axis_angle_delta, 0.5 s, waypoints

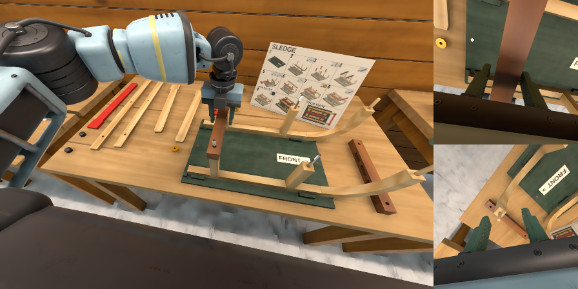R 420 -384 311, 0 0 -100, 57 82 0, 52. L 558 62 182, 0 -1 -100, 0 -100 1, 50. Base. Head 10 52. Camera 197 13 516, 60 11 -79, 18 -98 0

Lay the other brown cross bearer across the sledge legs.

right position: 1.6 -1.4 0.0; rotation: 0.00 0.01 1.00 2.0; gripper: 6.0
left position: -0.1 0.4 2.9; rotation: 0.06 0.97 0.23 0.1; gripper: 5.8
base: 0.0 0.0 0.0
